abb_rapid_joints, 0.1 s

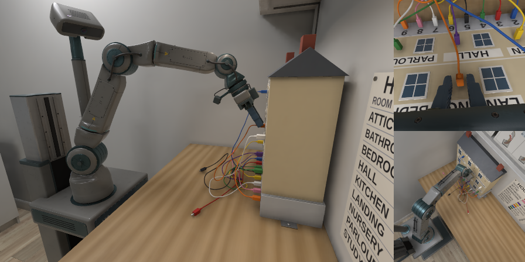R joints -24 20 -7 81 -9 48 22, 670 172 1114, 55 1 -84, -1 100 1, 23. Torso joints 435. Base. Camera 680 -521 1268, -31 91 -26, 95 32 -2
MoveAbsJ [-23.9,19.9,-6.7,81.0,-9.4,47.5,22.4], vmax, fine, tool0;
g_MoveTo 22.9;
Set_torso [435.3];
Set_base [0.0,0.0,0.0];

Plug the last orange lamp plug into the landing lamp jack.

MoveAbsJ [-24.0,19.9,-6.7,81.0,-9.4,47.7,22.5], vmax, fine, tool0;
g_MoveTo 26.4;
Set_base [-0.1,0.0,0.0];
